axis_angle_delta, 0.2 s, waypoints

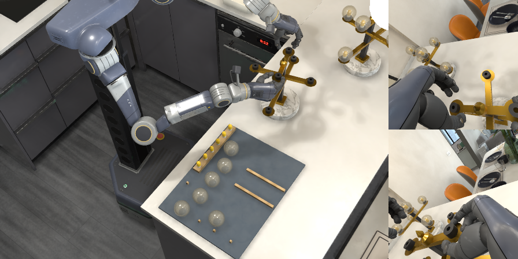R 623 98 253, 8 97 -25, 100 -8 0, 17, tips 15 24 124, 15 69 125, 6 44 75, -10 41 66, -22 40 59. L 615 194 325, 0 0 -100, -81 -58 0, 38, tips 15 -20 124, 24 -74 125, 6 -74 125, -10 -40 66, -21 -39 59. Base. Camera 1045 -1074 1614, -34 49 -80, 87 48 -8

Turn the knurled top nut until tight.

right position: 0.1 0.0 0.2; rotation: -0.73 -0.67 0.09 0.2; gripper: 1.7; thumb: 0.0 0.1 0.0; index: 0.0 0.0 0.0; middle: 0.0 0.0 0.0; ring: 0.0 0.0 0.0; little: 0.0 0.0 0.0
left position: 0.2 -2.4 -1.4; rotation: 0.01 0.01 1.00 4.5; gripper: 3.9; thumb: 0.0 0.0 0.0; index: 0.0 0.0 0.0; middle: 0.0 0.0 0.0; ring: 0.0 0.0 -0.1; little: 0.0 0.0 -0.1
base: 0.0 0.0 0.0
